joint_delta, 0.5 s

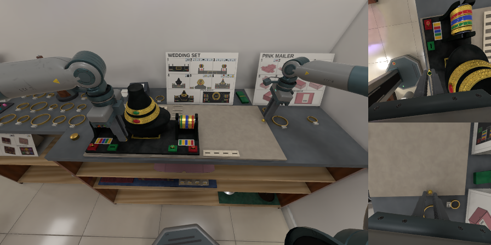R joints 101 63 -110 87 -84 80 -49, 614 -503 55, 0 1 -100, 95 -30 0, 21. L joints 98 45 -89 126 -81 92 -16, 482 186 142, 0 0 -100, 99 -13 0, 12. Torso joints 673. Base. Head -6 46. Camera 136 -10 550, 69 -7 -72, -11 -99 0

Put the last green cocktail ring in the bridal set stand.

R500500499503495497505500 L440596473453423477354488 T499 B500500500
